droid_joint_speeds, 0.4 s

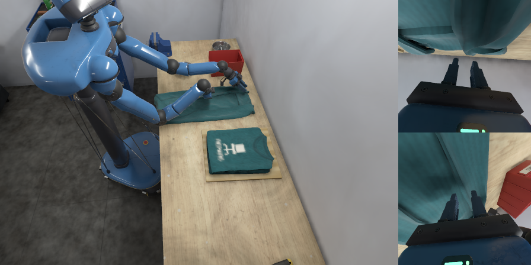R joints -16 28 97 22 -97 30, 610 25 932, 30 48 -83, 2 86 50, 32. L joints -10 51 48 11 -50 -15, 856 48 940, 71 -27 -65, 36 93 0, 30. Torso joints 605. Base. Camera 349 -1022 1991, 11 57 -81, 99 -15 3

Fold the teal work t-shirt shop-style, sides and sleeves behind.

[-0.05, -0.03, -0.09, -0.04, 0.14, -0.02, 0.66, 0.01, 0.17, -0.53, 0.11, 0.35, -0.16, 0.68, 0.000, 0.000, 0.000, 0.000]
